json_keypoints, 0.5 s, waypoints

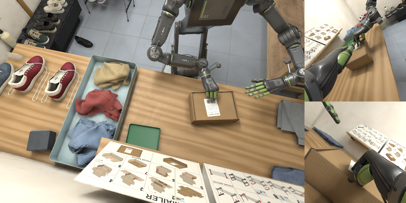R 538 2 97, 65 18 -74, 72 18 67, 0, tips 21 43 81, 18 45 124, 6 43 74, -10 40 66, -22 39 60. L 515 240 148, 6 -31 -95, -15 94 -32, 27, tips 55 -104 74, 27 -141 100, 4 -150 106, -18 -145 97, -40 -123 85. Base. Camera 897 -375 1078, -34 0 -94, 4 100 -1
{"right": {"points": [460.3, -18.6, 186.1, 531.3, 0.6, 90.7, 545.6, 4.3, 104.2], "thumb": [21.0, 43.4, 80.6], "index": [17.6, 45.4, 123.6], "middle": [5.9, 43.4, 74.4], "ring": [-9.9, 40.0, 66.2], "little": [-22.0, 38.7, 59.7]}, "left": {"points": [507.7, 277.6, 262.1, 511.7, 262.1, 140.9, 518.8, 218.2, 155.8], "thumb": [55.5, -103.7, 74.2], "index": [26.7, -141.4, 99.7], "middle": [4.0, -150.0, 106.4], "ring": [-17.7, -144.7, 97.4], "little": [-39.8, -123.1, 85.3]}, "base": [0.0, 0.0, 0.000]}

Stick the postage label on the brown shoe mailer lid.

{"right": {"points": [509.4, -19.8, 197.9, 580.3, -0.5, 102.5, 594.6, 3.2, 115.9], "thumb": [21.0, 43.9, 80.6], "index": [17.3, 46.2, 123.5], "middle": [5.7, 43.8, 74.5], "ring": [-10.4, 39.8, 66.7], "little": [-22.0, 38.8, 59.6]}, "left": {"points": [504.3, 283.1, 265.8, 507.3, 267.7, 144.5, 514.6, 223.6, 159.5], "index": [27.0, -144.7, 95.4], "middle": [4.0, -153.2, 102.1], "ring": [-17.8, -144.7, 97.4], "little": [-39.8, -123.2, 85.4]}, "base": [0.0, 0.1, 0.000]}
